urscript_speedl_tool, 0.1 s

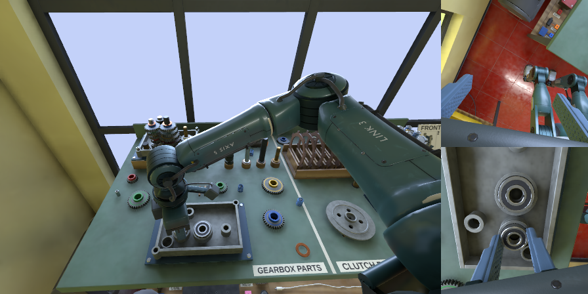R -101 443 247, 0 100 1, 30 1 -95, 33. L -445 220 60, 0 100 -1, 94 0 34, 110. Base. Head -20 38. Camera 490, 0 61 79, 100 0 0

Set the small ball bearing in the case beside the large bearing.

speedl(in_tool([0.000, 0.000, 0.000, 0.00, 0.00, 0.00]), a=5) # right
rq_move(255) # right
speedl(in_tool([0.000, 0.000, 0.000, 0.00, 0.00, 0.00]), a=5) # left
rq_move(0) # left
set_base([0.000, 0.000, 0.00])
set_head([0.00, 0.00])
